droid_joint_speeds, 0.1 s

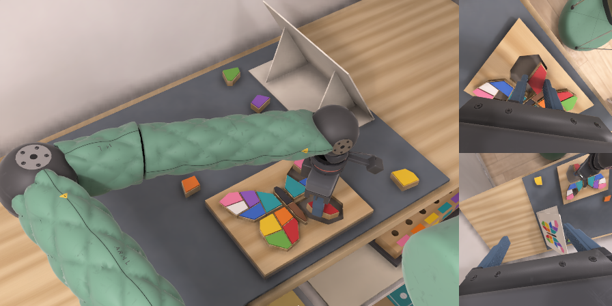R joints -19 131 33 106 129 -86 33, 666 -391 430, 0 0 -100, 0 100 0, 110. L joints 94 17 -98 119 -91 82 -39, 539 -130 62, 0 0 -100, -63 78 0, 32. Torso joints 560. Camera -71 392 1092, 59 -31 -75, -46 -89 0

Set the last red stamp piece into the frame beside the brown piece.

[0.00, 0.00, 0.00, 0.00, 0.00, 0.00, 0.00, 0.00, -0.11, 0.11, 0.11, -0.05, 0.21, -0.09, -0.18, 0.75, 0.000]
